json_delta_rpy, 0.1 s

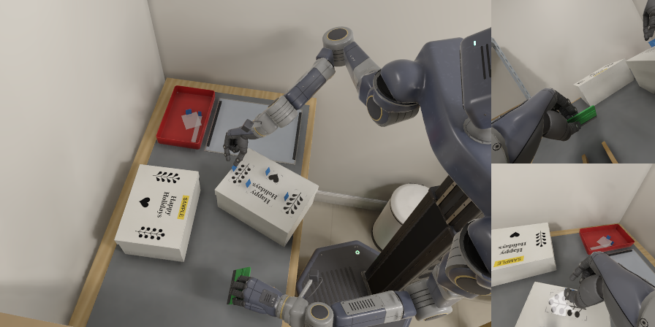R 477 -307 168, 31 42 -85, 58 -80 -18, 8, tips 15 31 125, 15 63 126, 7 43 74, -10 40 66, -22 40 59. L 524 56 95, 44 -45 -77, -69 38 -62, 1, tips 15 -38 124, 22 -54 125, 4 -54 125, -12 -53 120, -27 -53 109. Base. Camera 587 379 1209, -12 -53 -84, -98 21 1

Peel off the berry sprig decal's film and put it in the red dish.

{"right": {"position": {"x": -0.8, "y": 0.2, "z": -2.9}, "index": {"index_x": 0.0, "index_y": -1.1, "index_z": 0.0}}, "left": {"grip": 0.00}}
